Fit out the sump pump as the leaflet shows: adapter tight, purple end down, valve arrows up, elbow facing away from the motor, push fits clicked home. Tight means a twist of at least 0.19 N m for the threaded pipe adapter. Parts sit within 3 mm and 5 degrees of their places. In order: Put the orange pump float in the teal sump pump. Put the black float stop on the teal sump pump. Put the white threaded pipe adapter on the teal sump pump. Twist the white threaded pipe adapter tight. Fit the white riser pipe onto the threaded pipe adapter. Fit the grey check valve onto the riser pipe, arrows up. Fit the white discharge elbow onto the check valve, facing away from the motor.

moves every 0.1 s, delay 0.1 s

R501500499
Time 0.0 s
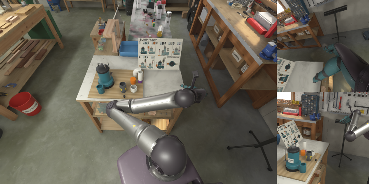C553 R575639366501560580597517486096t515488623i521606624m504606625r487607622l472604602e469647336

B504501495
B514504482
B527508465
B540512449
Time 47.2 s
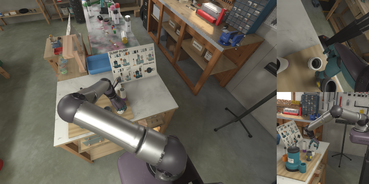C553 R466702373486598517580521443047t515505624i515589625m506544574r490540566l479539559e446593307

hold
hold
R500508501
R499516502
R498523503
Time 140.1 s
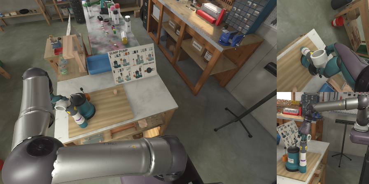C552 R397645346528585544419546463037t514517624i523569625m506569624r490543556l478542551e450572264

Rt503528494i499490498m500490497
R502500500t503525495i499491498m500491497
Rt502518497i499493498m500493498
Rt501506499i500497499m500498499
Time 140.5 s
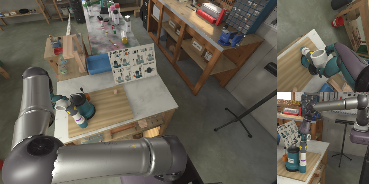C553 R397645345528585544419546463038t514517624i523570625m506569625r490543556l478542551e450571263

Rt500499500i500501500m500501500
Rt500497499i500503500m500503500
Rt500496499i500505500m500505500
Rt500496500i500507500m500509500r500498503l500500503
Rt500499501m500506501r500497504l500499503
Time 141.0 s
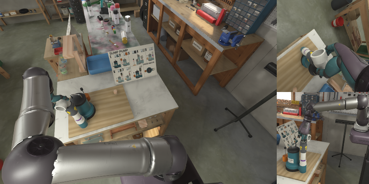C553 R397645345528586544419546463045t514514624i523574625m506572624r490543556l478542551e450571263

Rt501501501r500499505l501498506
Rt501503500r500499503
Rr500500502l500500503
Rr500500502l500500502
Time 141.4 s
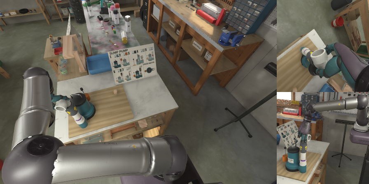C553 R397645345528586543419545463051t515513624i523579625m506578625r490541561l479540557e450571264

Rr500500502
Rr500500502
Rr500500502l500500501
Rr500500502
R502499500
R503498500
Rt500505500i500490500m500495500l501499500
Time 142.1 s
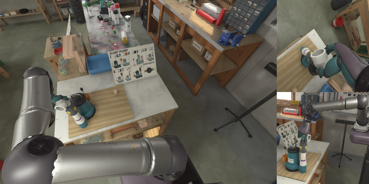C553 R397645345528586543419545463049t515515624i523579625m506578625r490540565l478540559e450571263

hold
Rt500505500i500495500m500495500
Rt500499500i500501500m500495500
Rt500503500i500498500m500499500
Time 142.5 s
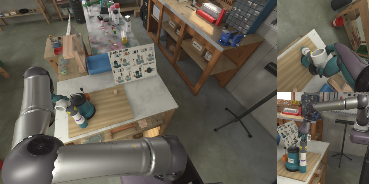C553 R398645345528586543419545463041t515517624i524573625m506573625r490540566l479539559e451571263

Rt500505499i500496499m500499499r500500497l500500498
Rt500507499i500495499m500499499
Rm500497499r500500497l501500497
Rr500500497
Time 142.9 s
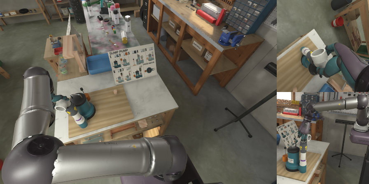C553 R398645345528586543419545463040t515518624i524572625m506573625r490540563l479539558e451571263

Rl500501498
Rr500501498l500501498
hold
Rt501507499i499495499r500501499l500501499
R501498499t501513498i499492499m500495499r499501498l500501499
Rt501517497i499490498m500493498l500501498
R501497499m500493498r500501498
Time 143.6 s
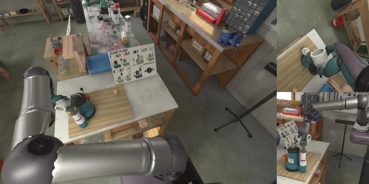C553 R398645345528586544419545463039t515518624i524572625m506572625r490541560l479540554e451571263

Rt501518497m500492498r500501498l500501498
Rr500501498
hold
hold
R502497499
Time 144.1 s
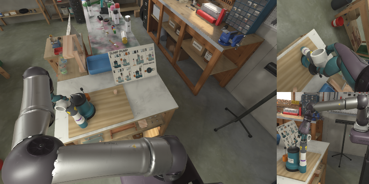C553 R398644345528585544419546463037t515520624i524572625m506572625r490543556l478542551e451571263

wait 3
R501497499
hold
hold
R502499499
R502501499t501512498i499492499m500493498
Rt500504500i500497500m500498500
Rt500499500i500501500m500501500
Rt500497500i500503500m500504500
Rt500496500i500505500m500506500
Rt500496500i500506500m500506500r500499502l500498503
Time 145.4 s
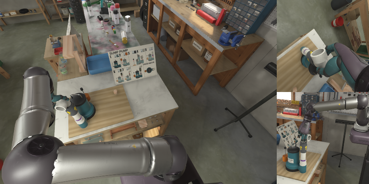C553 R398645346528586544419545463042t515517625i524574625m507574625r490543556l478542551e450571264

Rt500498500i500504500r500498507l500499503
Rm500501500l501498505
Rt500501500r500499503l500500503
Rr500500502l500500503
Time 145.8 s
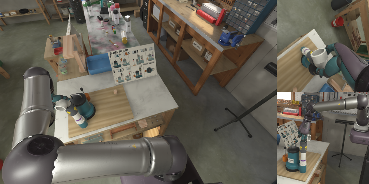C553 R398645346528586543419545463050t515514625i524579625m507579626r490541561l478540554e450571264

Rr500500502l500500502
hold
Rr500500502
Rl501500501
hold
R500493497t500493500i500506500m500506500l500499501
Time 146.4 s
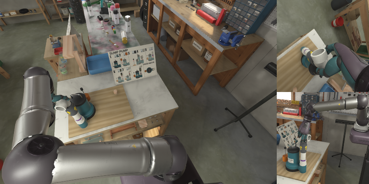C553 R398645346528586543419545463049t515515625i524579625m507579626r490540566l479540559e450571264

R496483492
R493471486
R491462482
R491458483m500501500l501500500
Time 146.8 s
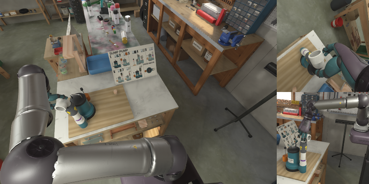C553 R396639343528586543419545463061t515508625i524585625m507585626r490540566l478539560e451570263

R492456485
R495459488
R496462491
R498467493
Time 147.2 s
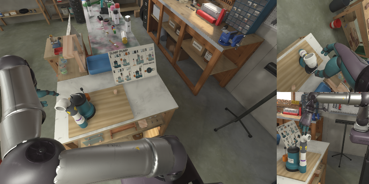C553 R393625338528586544419545463062t515508625i524585625m507585626r490540566l479539560e454566261

R498471495
R500479496
R501487497
hold
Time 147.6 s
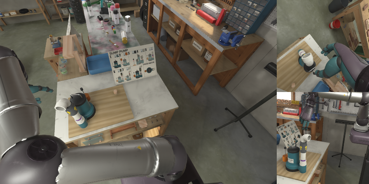C553 R392617337528586543419545463062t515508625i524585625m507585626r490540566l479539560e456564261

hold
hold
hold
hold
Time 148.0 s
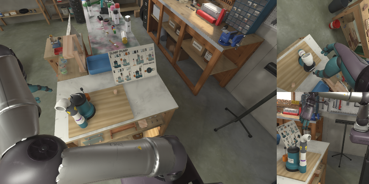C553 R392616337528586543419545463062t515508625i524585625m507585626r490540566l479539560e456563261

hold
hold
hold
hold
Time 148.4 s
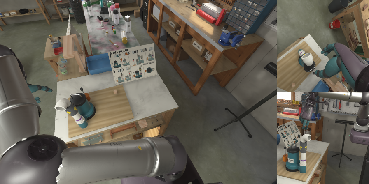C553 R392616337528586543419545463062t515508625i524585625m507585626r490540566l479539560e456563261

done
